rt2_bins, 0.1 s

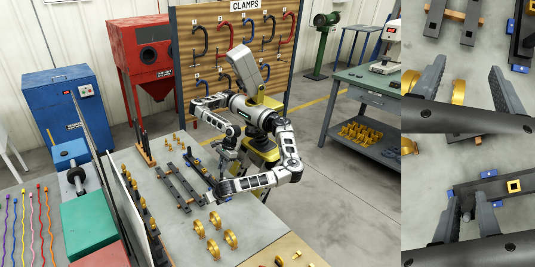R 374 149 179, 34 0 -94, -1 -100 0, 21. L 512 255 145, -1 -62 -79, -100 2 0, 55. Base. Camera 955 956 1019, -43 -73 -53, -85 53 -4

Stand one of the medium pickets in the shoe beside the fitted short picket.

0 128 128 128 128 128 128 207 128 128 128 128 128 128 127 128 128 128
